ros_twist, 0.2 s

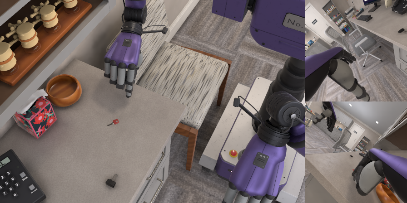R 542 -597 51, 47 14 -87, 84 24 49, 0, tips 37 78 140, 30 84 218, 11 76 130, -18 70 116, -39 68 104. L 762 -48 107, 0 0 -100, -100 0 0, 168, tips 26 19 216, 37 -182 218, 7 -183 219, -22 -184 213, -49 -181 180. Camera 1286 -82 1214, -52 -28 -81, -47 88 0

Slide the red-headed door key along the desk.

right_twist: {linear: {x: 0.191, y: 0.015, z: 0.016}, angular: {x: 0.00, y: 0.00, z: 0.00}}
right_gripper: {position: 0.000}
right_thumb: {thumb_x: 0.000, thumb_y: 0.000, thumb_z: 0.000}
right_index: {index_x: 0.000, index_y: 0.000, index_z: 0.000}
right_middle: {middle_x: 0.000, middle_y: 0.000, middle_z: 0.000}
right_ring: {ring_x: 0.000, ring_y: 0.000, ring_z: 0.000}
right_little: {little_x: 0.000, little_y: 0.000, little_z: 0.000}
left_twist: {linear: {x: 0.000, y: 0.000, z: 0.000}, angular: {x: 0.00, y: 0.00, z: 0.00}}
left_gripper: {position: 0.168}
left_thumb: {thumb_x: 0.000, thumb_y: 0.000, thumb_z: 0.000}
left_index: {index_x: 0.000, index_y: 0.000, index_z: 0.000}
left_middle: {middle_x: 0.000, middle_y: 0.000, middle_z: 0.000}
left_ring: {ring_x: 0.000, ring_y: 0.000, ring_z: 0.000}
left_little: {little_x: 0.000, little_y: 0.000, little_z: 0.000}
